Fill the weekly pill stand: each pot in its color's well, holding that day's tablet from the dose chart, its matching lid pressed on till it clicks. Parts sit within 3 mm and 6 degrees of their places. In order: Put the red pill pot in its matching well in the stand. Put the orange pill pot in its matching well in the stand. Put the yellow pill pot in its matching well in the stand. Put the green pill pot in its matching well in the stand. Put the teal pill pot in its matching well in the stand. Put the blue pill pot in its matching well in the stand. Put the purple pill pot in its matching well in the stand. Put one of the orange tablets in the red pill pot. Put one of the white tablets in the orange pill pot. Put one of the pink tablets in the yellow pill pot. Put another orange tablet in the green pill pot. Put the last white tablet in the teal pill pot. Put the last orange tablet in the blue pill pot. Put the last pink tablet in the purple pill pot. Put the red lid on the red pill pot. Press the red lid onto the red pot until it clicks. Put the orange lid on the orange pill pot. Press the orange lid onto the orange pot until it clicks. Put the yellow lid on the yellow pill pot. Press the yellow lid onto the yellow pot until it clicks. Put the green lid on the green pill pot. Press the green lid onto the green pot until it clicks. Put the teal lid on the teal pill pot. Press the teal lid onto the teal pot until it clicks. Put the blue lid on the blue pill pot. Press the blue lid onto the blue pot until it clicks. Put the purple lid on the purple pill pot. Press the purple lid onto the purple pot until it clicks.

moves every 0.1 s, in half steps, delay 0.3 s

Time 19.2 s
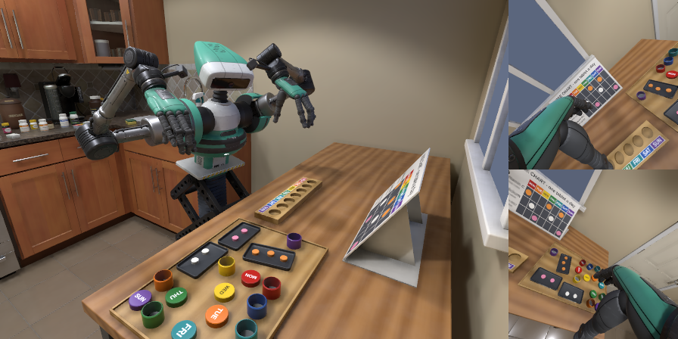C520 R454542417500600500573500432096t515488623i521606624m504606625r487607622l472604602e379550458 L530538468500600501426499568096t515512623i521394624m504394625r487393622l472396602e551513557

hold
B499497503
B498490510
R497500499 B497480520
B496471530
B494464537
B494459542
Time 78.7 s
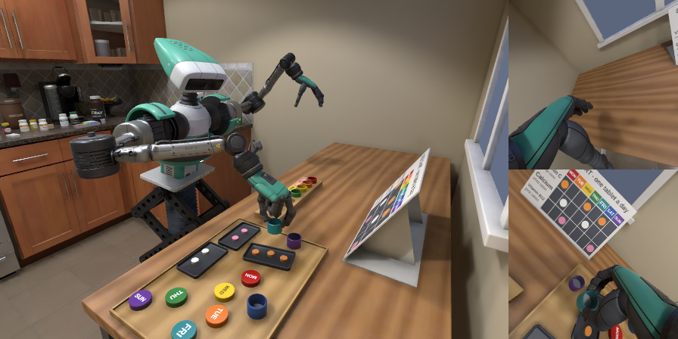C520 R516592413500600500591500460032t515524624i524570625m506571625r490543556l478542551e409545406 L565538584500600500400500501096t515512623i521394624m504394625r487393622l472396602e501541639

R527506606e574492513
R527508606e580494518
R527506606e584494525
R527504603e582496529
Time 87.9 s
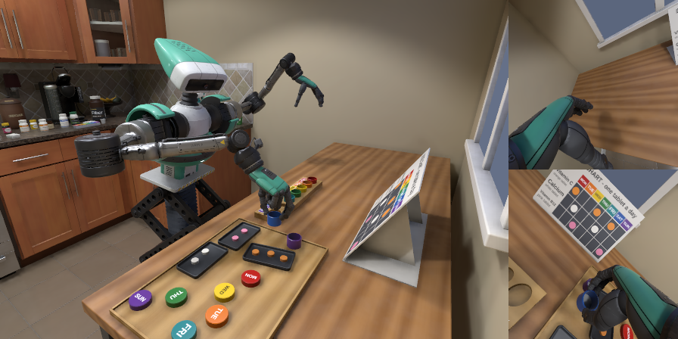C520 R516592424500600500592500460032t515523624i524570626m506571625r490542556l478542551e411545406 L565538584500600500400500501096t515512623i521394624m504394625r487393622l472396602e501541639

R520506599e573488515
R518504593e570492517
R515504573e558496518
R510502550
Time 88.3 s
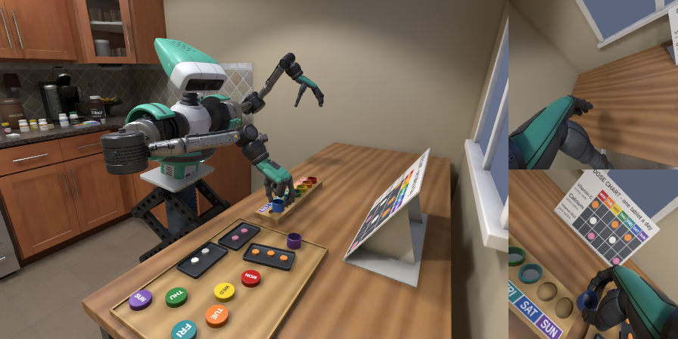C520 R521594446500600500592500460032t515523624i524570626m506571625r490542556l478542551e425544407 L565538584500600500400500501096t515512623i521394624m504394625r487393622l472396602e501541639

R504500526
hold
hold
hold
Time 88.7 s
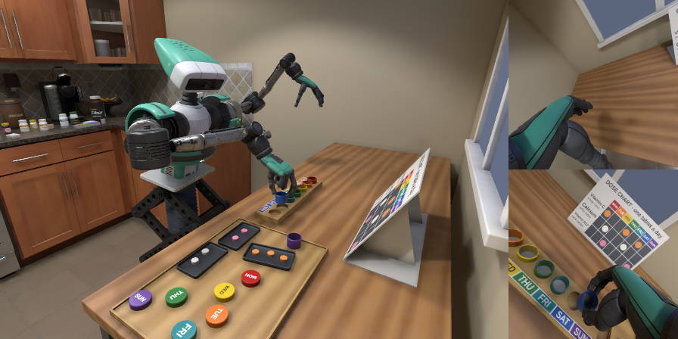C520 R524595460500600500592500460032t515523624i524570626m506571625r490542556l478542551e438543411 L565538584500600500400500501096t515512623i521394624m504394625r487393622l472396602e501541639

hold
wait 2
R506510510
R512520516503500501500
R510524512
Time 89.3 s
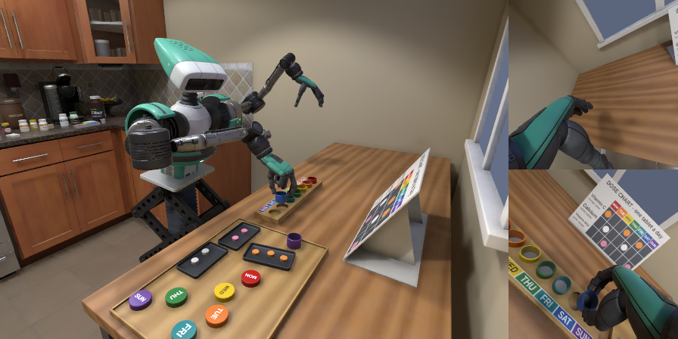C520 R524595461500600500592500460032t515523624i524570626m506571625r490542556l478542551e439543411 L565538584500600500400500501096t515512623i521394624m504394625r487393622l472396602e501541639

R503522505
R498522501
R497520499
R500516500
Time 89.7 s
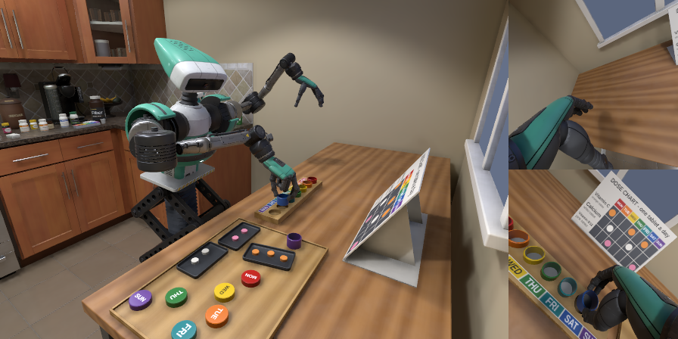C520 R526599463499600501592501460032t515523624i524570626m506571625r490542556l478542551e442544412 L565538584500600500400500501096t515512623i521394624m504394625r487393622l472396602e501541639

R500514500t500510498i499494499m500495499r500501500
R500508500t500504500i500498500m500498500
Rt500499500i500501500m500501500r500499500
R500500500t500499500i500501500m500501500r500499500
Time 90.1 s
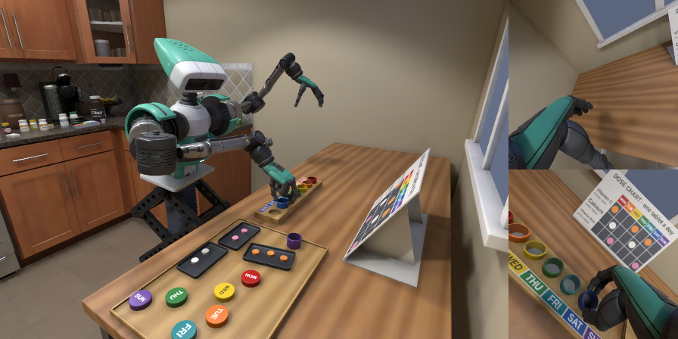C520 R526603463499600501592501460033t515523624i524570626m506571625r490542556l478542551e442546412 L565538584500600500400500501096t515512623i521394624m504394625r487393622l472396602e501541639

Rt500498500i500502500m500502500
Rt500498500i500503500m500502500
Rt500495500i500506500m500506500r500500501l500499501
R500500500t500493500i500507500m500506500r500498503
Ri499505500r500499506l501498505
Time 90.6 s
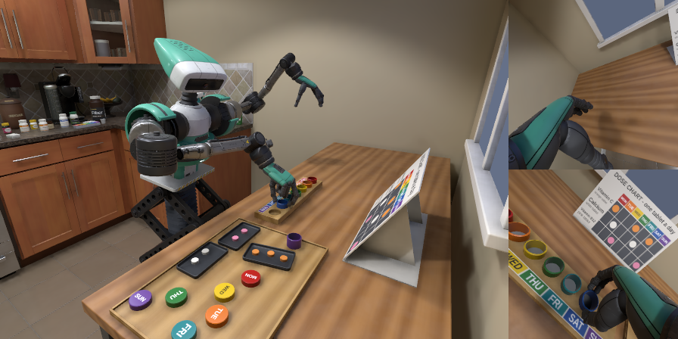C520 R526604463499600501592501460037t515521625i524572626m506573626r490542556l478542551e442547412 L565538584500600500400500501096t515512623i521394624m504394625r487393622l472396602e501541639

Rt500497500r500499504l501499503
Rr500500503l501499506
R500484500500502500500r500500502l500499504
R499458498500504500500r500500502l500499504e501480502
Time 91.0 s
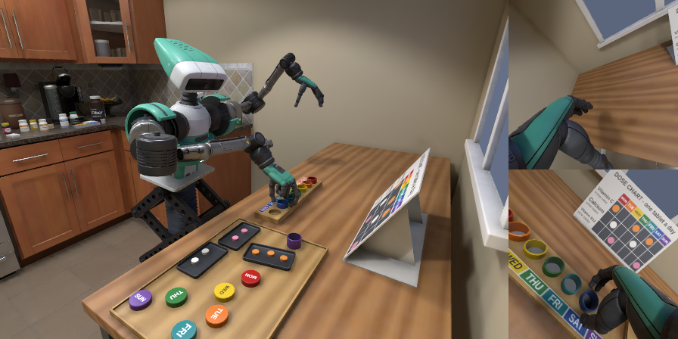C520 R526604463499600501592501460050t515514625i524579626m506579626r490540560l478540554e442547412 L565538584500600500400500501096t515512623i521394624m504394625r487393622l472396602e501541639

R500448477500508500500r500500502e488474496
R502460435500514500500r500500502e469486489
R503478404500518500500t500502500i500499500m500499500r500500502e457496484
R503492392498520501500t501507499i500496499m500496499r500500501l501500499e454498484
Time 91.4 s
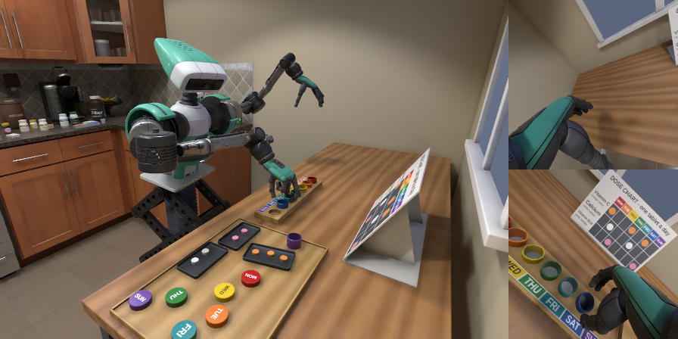C520 R526598462500600501591501458051t515514625i523579626m506579626r490540563l478539559e442545412 L565538584500600500400500501096t515512623i521394624m504394625r487393622l472396602e501541639

R502500390498520501500t500502500i500499500m500499500r500500501l501500500
R503504392500522500500t500507499i500496499m500496499r499500500l500500499
R504506394499522498500t500499500i501500500m501500500r500500501l500500501
R503504396497520499500
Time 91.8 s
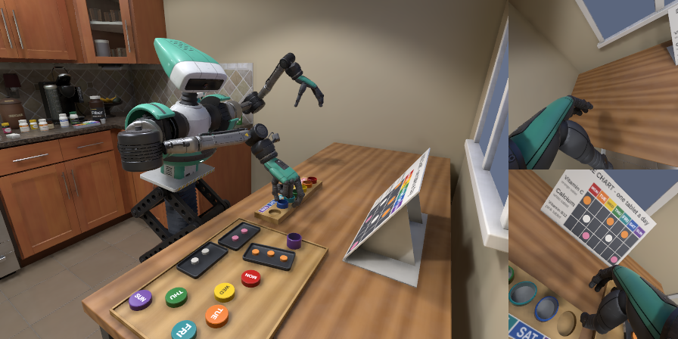C520 R526594442500600501584501446045t515517624i523577625m506577625r490540565l479539559e434543409 L565538584500600500400500501096t515512623i521394624m504394625r487393622l472396602e501541639

R503504411497516499500i500501500m500501500
R502504432499510498500e489496497
R501502460500506500500
R499498484
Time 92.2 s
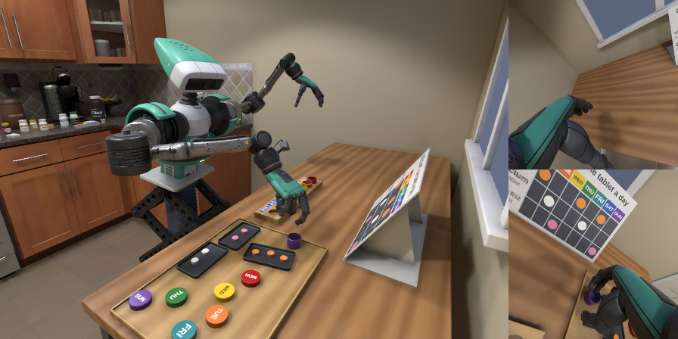C520 R527595417500600500574500433044t515518624i524577625m507577625r490540566l479539560e427545407 L565538584500600500400500501096t515512623i521394624m504394625r487393622l472396602e501541639

hold
hold
hold
hold
